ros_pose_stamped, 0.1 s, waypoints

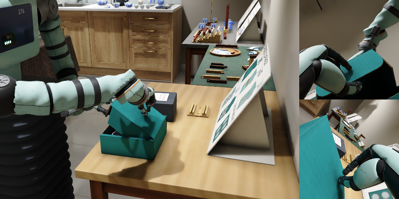R 527 -21 116, 0 35 -94, 24 91 34, 0, tips 13 31 104, 14 49 105, 5 37 63. L 409 -26 118, 84 -44 -32, -36 -1 -93, 15, tips 13 -21 104, 13 -61 102, 5 -37 62. Base. Camera 781 -904 521, -25 89 -37, 96 26 -1
right_pose: {position: {x: 0.5268, y: -0.0208, z: 0.1165}, orientation: {x: -0.120, y: -0.976, z: -0.178, w: 0.023}}
right_gripper: {position: 0.0000}
right_thumb: {thumb_x: 0.0133, thumb_y: 0.0309, thumb_z: 0.1043}
right_index: {index_x: 0.0138, index_y: 0.0487, index_z: 0.1053}
right_middle: {middle_x: 0.0054, middle_y: 0.0366, middle_z: 0.0626}
left_pose: {position: {x: 0.4088, y: -0.0257, z: 0.1183}, orientation: {x: -0.480, y: 0.655, z: -0.524, w: 0.258}}
left_gripper: {position: 0.0155}
left_thumb: {thumb_x: 0.0126, thumb_y: -0.0208, thumb_z: 0.1044}
left_index: {index_x: 0.0129, index_y: -0.0612, index_z: 0.1018}
left_middle: {middle_x: 0.0055, middle_y: -0.0365, middle_z: 0.0617}
base: {forward: 0.0000, left: 0.0000, turn_left: 0.000}

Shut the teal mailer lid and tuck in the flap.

right_pose: {position: {x: 0.5024, y: -0.0211, z: 0.1203}, orientation: {x: -0.120, y: -0.976, z: -0.178, w: 0.023}}
right_gripper: {position: 0.0041}
right_thumb: {thumb_x: 0.0182, thumb_y: 0.0260, thumb_z: 0.1054}
right_index: {index_x: 0.0137, index_y: 0.0490, index_z: 0.1054}
right_middle: {middle_x: 0.0054, middle_y: 0.0363, middle_z: 0.0620}
left_pose: {position: {x: 0.4057, y: -0.0264, z: 0.1007}, orientation: {x: -0.510, y: 0.670, z: -0.494, w: 0.219}}
left_gripper: {position: 0.0129}
left_thumb: {thumb_x: 0.0124, thumb_y: -0.0210, thumb_z: 0.1044}
left_index: {index_x: 0.0125, index_y: -0.0562, index_z: 0.1051}
base: {forward: -0.0002, left: -0.0001, turn_left: 0.000}
